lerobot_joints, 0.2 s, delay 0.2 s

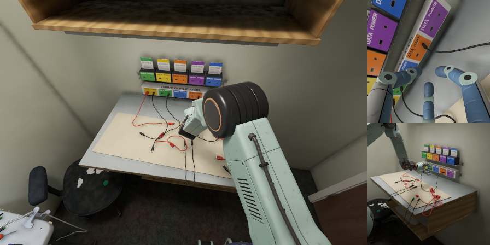R joints -29 51 97 41 -46 159, 669 250 937, 91 -1 -40, -40 0 -91, 27, tips 0 -21 147, 19 11 147, -18 10 147. Torso joints 306. Base. Head 8 50. Camera 46 219 1555, 64 9 -76, 14 -99 0
{"j1.pos": -28.8, "j2.pos": 51.4, "j3.pos": 97.2, "j4.pos": 41.1, "j5.pos": -45.7, "j6.pos": 158.7, "grip.pos": 19, "thumb_x.pos": 0.0, "thumb_y.pos": -21.4, "thumb_z.pos": 146.9, "index_x.pos": 18.6, "index_y.pos": 11.0, "index_z.pos": 146.8, "middle_x.pos": -18.0, "middle_y.pos": 10.5, "middle_z.pos": 146.7, "t1.pos": 306.1, "forward.pos": 0.0, "left.pos": 0.0, "turn_left.pos": 0.0, "pan.pos": 8.1, "tilt.pos": 49.9}

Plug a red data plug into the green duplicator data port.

{"j1.pos": -28.8, "j2.pos": 51.5, "j3.pos": 97.0, "j4.pos": 41.2, "j5.pos": -45.6, "j6.pos": 158.5, "grip.pos": 19, "thumb_x.pos": 0.0, "thumb_y.pos": -21.6, "thumb_z.pos": 147.0, "index_x.pos": 19.0, "index_y.pos": 10.8, "index_z.pos": 147.1, "middle_x.pos": -18.2, "middle_y.pos": 10.7, "middle_z.pos": 146.8, "t1.pos": 306.2, "forward.pos": 13.5, "left.pos": 50.6, "turn_left.pos": 0.0, "pan.pos": 8.1, "tilt.pos": 49.9}
